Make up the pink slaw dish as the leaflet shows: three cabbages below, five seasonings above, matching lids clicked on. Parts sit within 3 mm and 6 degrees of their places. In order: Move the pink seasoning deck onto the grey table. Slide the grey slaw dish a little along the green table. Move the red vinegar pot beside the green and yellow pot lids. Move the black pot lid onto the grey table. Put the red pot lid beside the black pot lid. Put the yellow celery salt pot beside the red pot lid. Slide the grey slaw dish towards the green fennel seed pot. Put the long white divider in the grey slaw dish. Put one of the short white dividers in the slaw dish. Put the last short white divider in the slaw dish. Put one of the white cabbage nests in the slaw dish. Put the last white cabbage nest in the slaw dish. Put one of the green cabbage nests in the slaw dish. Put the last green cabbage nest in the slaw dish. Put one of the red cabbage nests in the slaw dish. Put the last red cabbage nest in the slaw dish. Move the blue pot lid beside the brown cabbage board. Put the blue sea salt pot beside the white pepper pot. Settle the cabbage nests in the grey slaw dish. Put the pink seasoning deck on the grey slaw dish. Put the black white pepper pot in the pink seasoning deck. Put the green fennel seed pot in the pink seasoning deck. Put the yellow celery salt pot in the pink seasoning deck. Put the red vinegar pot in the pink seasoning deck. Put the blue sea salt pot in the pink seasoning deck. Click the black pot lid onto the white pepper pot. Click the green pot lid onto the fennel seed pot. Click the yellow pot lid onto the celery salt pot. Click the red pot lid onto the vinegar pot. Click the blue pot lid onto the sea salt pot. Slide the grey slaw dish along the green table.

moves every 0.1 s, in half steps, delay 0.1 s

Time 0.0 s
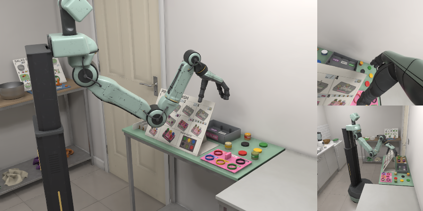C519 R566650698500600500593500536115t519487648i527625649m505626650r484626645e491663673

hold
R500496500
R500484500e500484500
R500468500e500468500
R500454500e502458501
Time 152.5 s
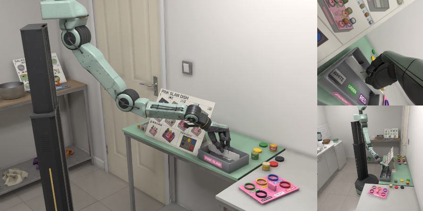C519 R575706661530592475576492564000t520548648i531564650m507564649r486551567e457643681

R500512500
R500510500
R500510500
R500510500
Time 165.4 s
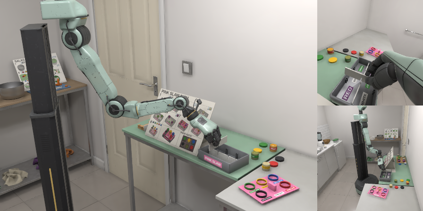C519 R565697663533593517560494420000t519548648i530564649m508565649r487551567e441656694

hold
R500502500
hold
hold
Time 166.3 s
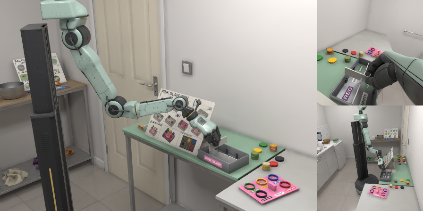C519 R565697663535593515559491420000t519548648i530564649m508565649r487551567e440656694

R497502501
R500508500
R502512501
R500512500
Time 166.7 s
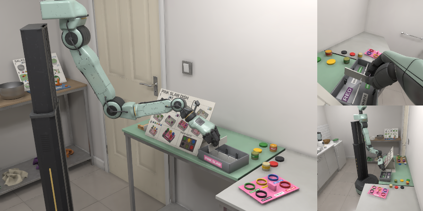C519 R564698663538592512557487419000t519548648i530564649m509565649r487551567e438657695

R500510500
R496508499
R495504496
R497506497497500501500
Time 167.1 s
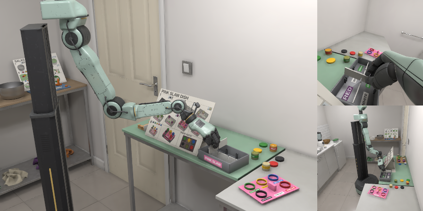C519 R564700663538592512557487419000t519548648i530564649m509565649r487551567e438658695

R502508501497500503500
R503510503496500505500
R503510503494500504500
R503510503494500504500i498490496m498490495
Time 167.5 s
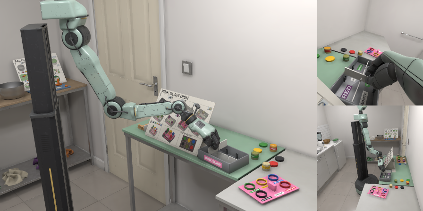C519 R564702663536593510557487419000t519548648i530564649m509565649r487551567e438657695

R502510501
R500510500
R500512500
R500512500
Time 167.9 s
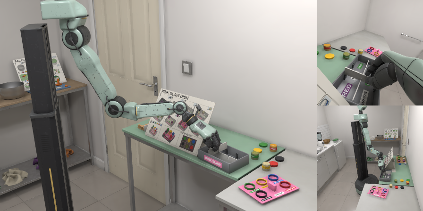C519 R565705663534594508558486419000t519548648i530565649m507565649r487551567e440657696

R500510500
R500510500
R500510500
R500510500
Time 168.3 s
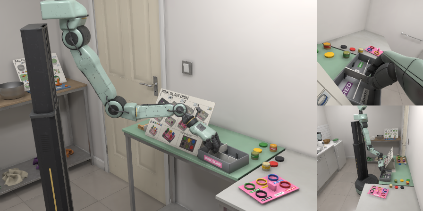C519 R565708663534594508558486419000t519548648i530565649m507565649r487551567e440657696

R500510500
R500510500
R500512500
R500512500
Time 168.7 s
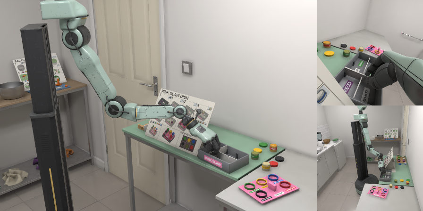C519 R565710663534594508558486419000t519548648i530565649m507565649r487551567e440657696

R500510500
R500508500
hold
hold
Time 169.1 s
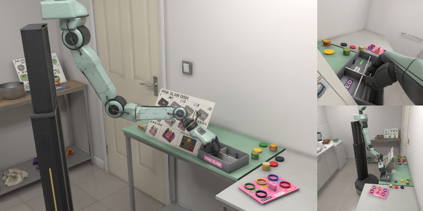C519 R565712663534594508558486419000t519548648i530565649m507565649r487551567e440657696

Rt502520492i499491496m500491496
R500502500t501509497i500496498m500496498
Rt500499500i499500500m499500500
Ri499500500m500501500
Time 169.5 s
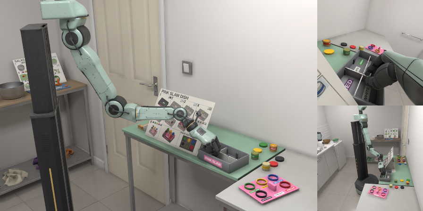C519 R565712663534594508558486419000t519548648i531565649m507565649r487551567e440656696

Ri499501500m500501500
Rt500500499i500501500m500501500
Rt500499500i500502500m500502500
R497496501t500495500i500505500m500505500r500499502
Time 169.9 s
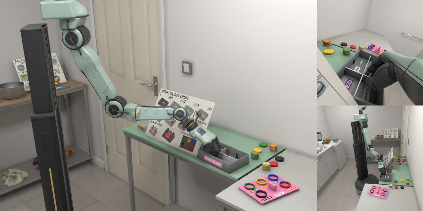C519 R565713663534594508558486419003t519546648i530567650m507567649r487551567e440656696

R496476501t500494500r500498506
R491454503t500496500i501504500m501503500r500497508
R469444513r500498508
R444444524r500499506
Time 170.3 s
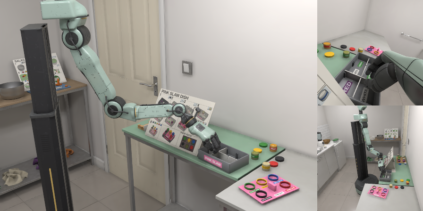C519 R563705664534594508557486419012t519541648i530572650m508572649r487549574e438657696

R427450538499498497500r500500504
R419458550497498497500
R418470560499500497500
R423478570499500497500r500500501
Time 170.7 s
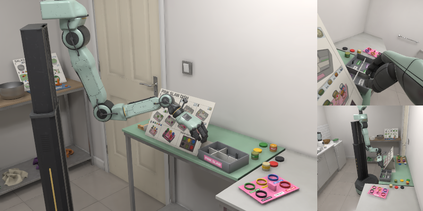C519 R546695673536593507557483420012t519541648i531572650m508572649r487548579e423663700

R427482575499498497500
R429486578499498497500
R430490580
R429490582499500497500
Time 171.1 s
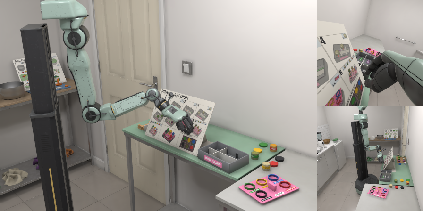C519 R530691690539592505557480420012t519541648i531572650m508572649r487548580e406666704

R431490583499498497500
R431494583499498497500
R431494583
R431494583501498498500
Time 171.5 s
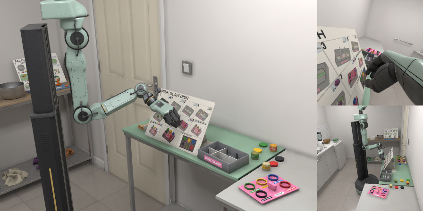C519 R515688708542591503557477421012t519541648i531572650m508572649r487548580e393667703

R432494581499496497500
R433496579
R435496578500498500500
R436496574501496498500
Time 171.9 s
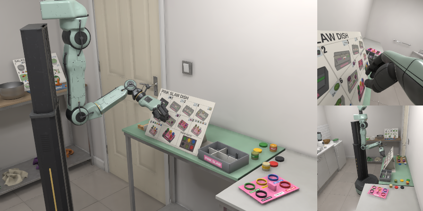C519 R500686726544590503557475422012t519541648i531572650m508572649r487548580e387666698

R434498573501494498500
R433498571498494499500
R433498571498494499500
R434500575498494499500
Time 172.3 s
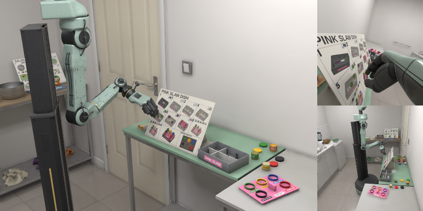C519 R485685742546589503558472424012t519541648i531572650m508572649r487548580e388666694

R436504580499492497500
R446510590499492497500
R463520595496494499500
R492530598496500501500
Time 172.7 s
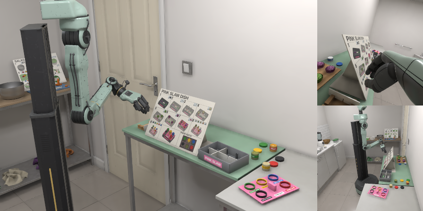C519 R473686761549587503561468427012t519541648i531572650m508572649r487548580e394667698

R518538594495504503500
R544540579493508502500
R558538561493512502500
R554530540495512503500
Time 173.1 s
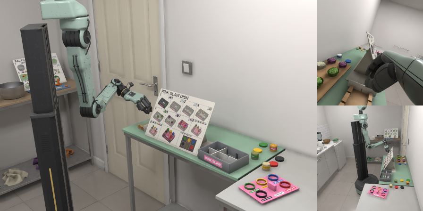C519 R480696780549587494556464426012t519541648i531572650m508572649r487548580e403665723

R541520524497508503500
R522510511
hold
hold
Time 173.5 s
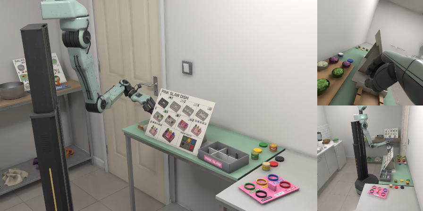C519 R486699783547588491554463424012t519541648i531572650m508572649r487548580e407663730

hold
hold
hold
hold
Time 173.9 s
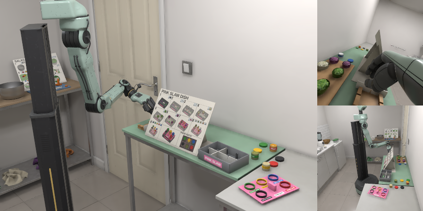C519 R486699783547588491554463424012t519541648i531572650m508572649r487548580e406663729

hold
R506516489
R511534480
R510544482
R508546488
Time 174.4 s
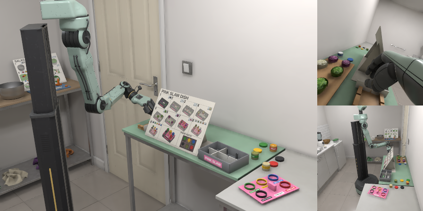C519 R487703781547588491554463424012t519541648i531572650m508572649r487548580e406663728

R505542491
R501534496
R498518499
R500504500
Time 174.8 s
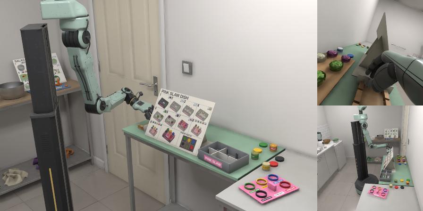C519 R488712779547588491554463424012t519541648i531572650m508572649r487548580e406664727

hold
hold
Ri500499500m500499500
Rt500503500i500496500m500496500
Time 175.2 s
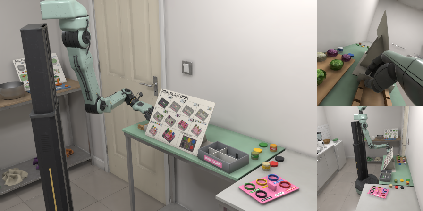C519 R488712779547588491554463424012t519541648i531572650m508572649r487548580e406664727

hold
Ri500496500m500496500
Rt500503500i500496500m500496500
Ri500496500m500496500
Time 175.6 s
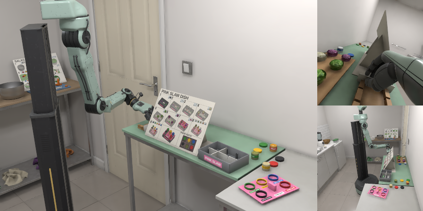C519 R488712779547588491554463424005t519543648i531568650m508567650r487548580e406664727

Rt500503500i500495500m500495500
Rt500499500i500497500m500499500
Rt501508498i499497499m500497498r500500499
Rt502517494i498493497m499493496r500500496
R497498501t503524490i497490495m499489494
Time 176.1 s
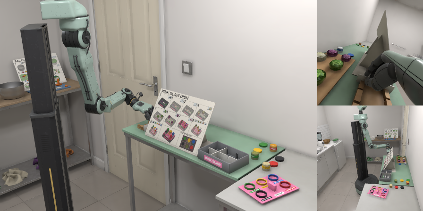C519 R488712779547588491554463424001t519544648i531564650m508565650r487548580e406664727

R494478504r500500496
R485454508502498501500t503522491i498489495m499488494r500500497
R462436507501490503500r500500497
R439430499503484505500r500501497
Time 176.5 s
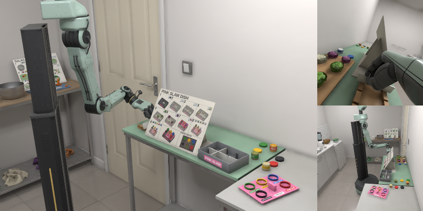C519 R487707780547588492555464424000t519547647i530564649m509564649r487548574e406664727

R437432482503482505500r500501497
R445436461503482505500
R458436442503482505500r500501497
R471436426503486505500
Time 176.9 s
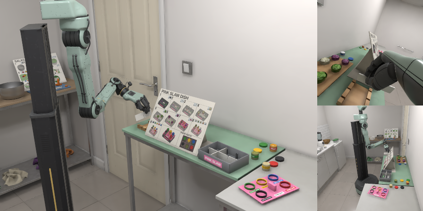C519 R473692777544590500566468432000t520547647i531563649m509564649r487549571e399666714

R487440416503492505500
R504444409500496506500r500502498
R525454409500502506500
R541464410501506504500
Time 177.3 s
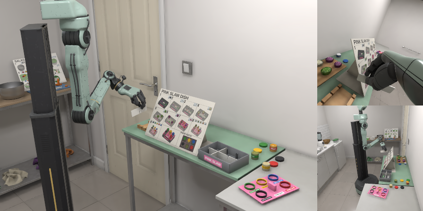C519 R470678759540592506573473437000t520547647i531563649m509564649r487551568e393667697

R552474416501508503500
R555484425501510503500
R558490430501510503500
R562494432499506502500
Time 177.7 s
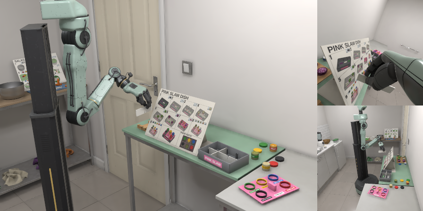C519 R480672741536593506570477433000t520547647i531563649m509564649r487552567e388666694

R562498432500506500500
R561500434500506500500
R561502434500504500500
R564504430502504501500
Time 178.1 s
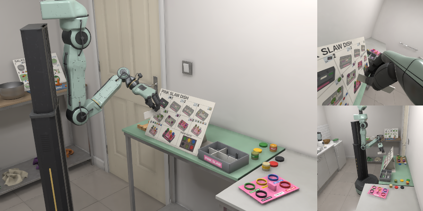C519 R493672726534594506568480430000t520547647i531563649m509564649r487552567e388666698

R566506427502504501500
R568508425499504502500
R571510422499504502500
R574510421502504501500
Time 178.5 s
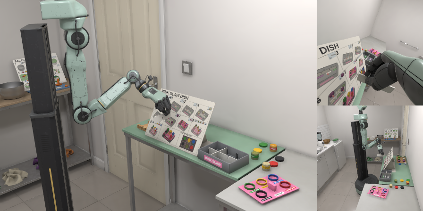C519 R507673710531595507567483428000t520547647i531563649m509564649r487552567e393667703

R574510419502504501500
R574512419
R576514421499504502500
R579516424501504503500
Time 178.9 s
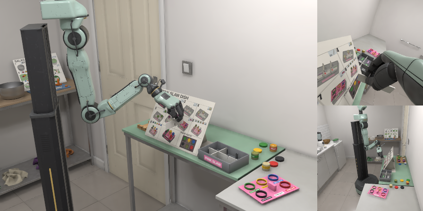C519 R523675692530595508567485427000t520547647i531563649m509564649r487552567e406666704

R582518428
R583520430502504501500
R585520433501504503500
R587522438
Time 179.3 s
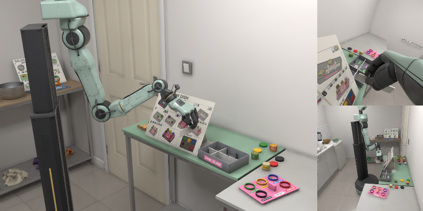C519 R540680676527596509566488425000t520547647i531563649m509564649r487552567e423663700

R589526445502502501500
R591530452502504501500
R589530459500504500500
R583532470500504500500
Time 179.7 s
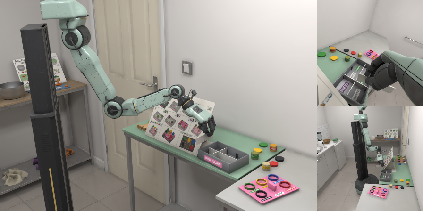C519 R562686662525596511565492424000t520547647i531563649m509564649r487552567e445654693

R573530481500506500500
R566528490500506500500
R563528495500506500500
R555526499
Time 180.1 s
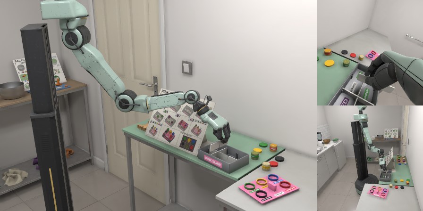C519 R576692659524597511563493422000t520547647i531563649m509564649r487552567e456646691

R544522501500504500500
R525512502
hold
hold
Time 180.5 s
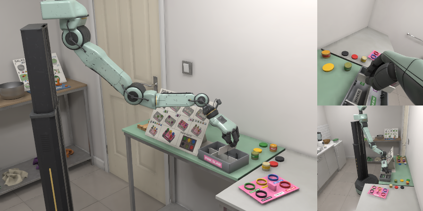C519 R586697658523597510561494421000t520547647i531563649m509564649r487552567e466637690

R498500499
hold
hold
hold
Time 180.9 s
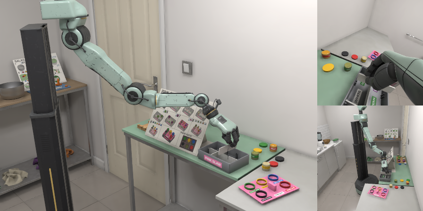C519 R586697658524597510560493421000t520547647i531563649m509564649r487552567e466638690

hold
hold
R500500500495502496500
R502500501492504493500
R501500503490504493500
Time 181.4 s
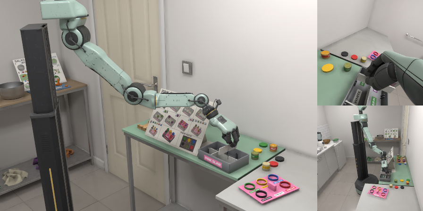C519 R586697658525596508560491420000t520547647i531563649m509564649r487552567e466638691

R501500503491502495500
R499506502494502498500
R499510502
R500512500
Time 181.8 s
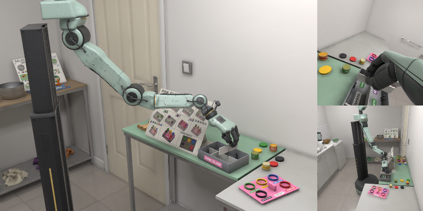C519 R586698658529596502558484420000t520547648i531563649m509564649r487552567e465640693

R500512500
R500510500
R501506503
R503504503501500498500
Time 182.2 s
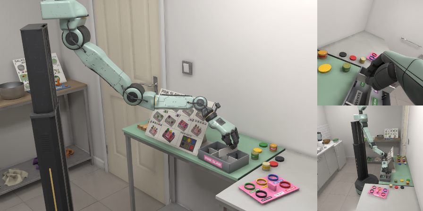C519 R586700658528596502557484420000t520547647i531563649m509564649r487552567e465639693

R502508501503500497500
R498510499504500495500
R498512499504500495500
R499512497504500495500
